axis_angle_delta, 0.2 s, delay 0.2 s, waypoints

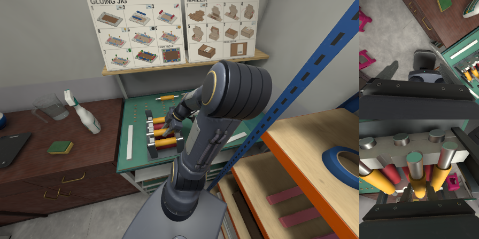R 279 -340 113, 42 41 -81, -71 71 0, 33. L 458 146 391, 0 0 -100, 0 -100 0, 110. Base. Head -58 49. Camera 13 -67 638, 35 -56 -75, -85 -53 0

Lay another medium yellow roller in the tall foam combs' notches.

right position: -0.1 0.0 -1.7; rotation: 0.07 0.14 -0.99 0.5; gripper: 4.1
left position: 0.0 0.0 0.0; rotation: -0.28 -0.96 -0.05 0.1
base: 0.0 0.0 0.1
head: 0.1 -0.1
